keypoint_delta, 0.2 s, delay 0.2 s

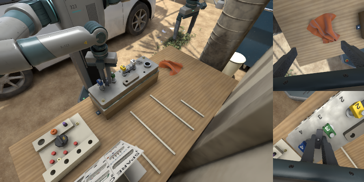R -148 505 458, 0 100 0, 100 0 -4, 17. L 315 442 829, 0 100 0, -83 0 -56, 128. Base. Camera 1482, 1 79 61, 100 -1 0

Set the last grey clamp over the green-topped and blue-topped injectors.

R501505500518500508479500491 L500500500 B500500500
